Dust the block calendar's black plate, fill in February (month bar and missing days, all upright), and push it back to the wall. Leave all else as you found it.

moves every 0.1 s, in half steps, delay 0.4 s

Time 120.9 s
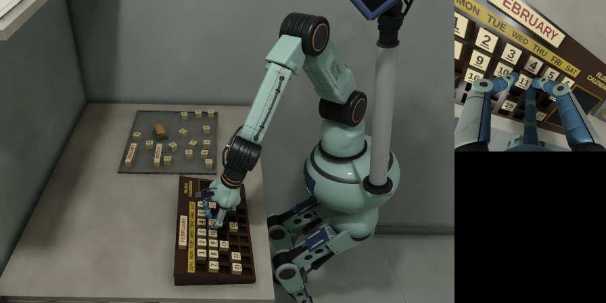C537 R499726470470595502495496600018t500470648i509506647m491506647e555606520

Rt500493501i503500500m497500500
Rt500491502i501500500m499500500
hold
Rt500491502i499500500m501500500
R499502497
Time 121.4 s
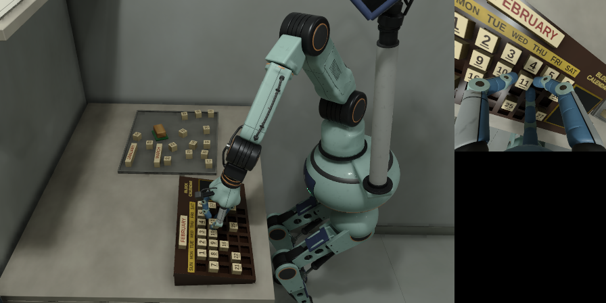C537 R499725470470595502495496600024t500468646i512507647m488507647e555606520

hold
hold
R501488496
R504474499
R505470510t500491501
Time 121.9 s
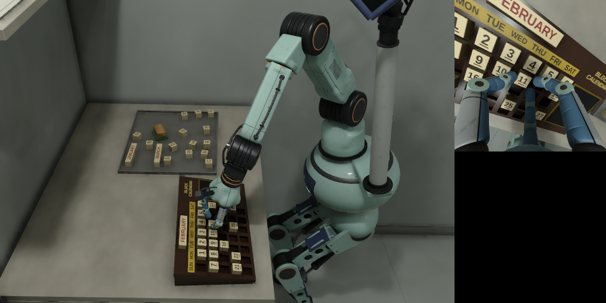C537 R499725470470596502495496600026t500466646i512507647m488507647e555606520

R503474528501500498500t500494500
R498484556501500496500t500501500i501500500
R494492580499500496500t500505499m499501500
R493496601500500494500
R494500616500500494500t500503499
